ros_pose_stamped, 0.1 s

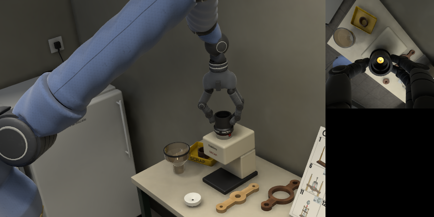R 558 -687 261, -1 -1 -100, -4 -100 1, 48, tips 0 -35 176, 15 35 178, -15 36 178. Camera -823 -811 1008, 87 21 -45, 17 -98 -12
pose: {position: {x: 0.5580, y: -0.6872, z: 0.2609}, orientation: {x: 1.000, y: -0.019, z: -0.004, w: 0.004}}
gripper: {position: 0.0483}
thumb: {thumb_x: 0.0000, thumb_y: -0.0354, thumb_z: 0.1762}
index: {index_x: 0.0152, index_y: 0.0353, index_z: 0.1778}
middle: {middle_x: -0.0152, middle_y: 0.0355, middle_z: 0.1780}

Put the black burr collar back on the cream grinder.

pose: {position: {x: 0.5565, y: -0.6879, z: 0.2592}, orientation: {x: 1.000, y: -0.020, z: -0.003, w: 0.004}}
gripper: {position: 0.0337}
thumb: {thumb_x: 0.0000, thumb_y: -0.0106, thumb_z: 0.1684}
index: {index_x: 0.0152, index_y: 0.0146, index_z: 0.1720}
middle: {middle_x: -0.0152, middle_y: 0.0148, middle_z: 0.1723}
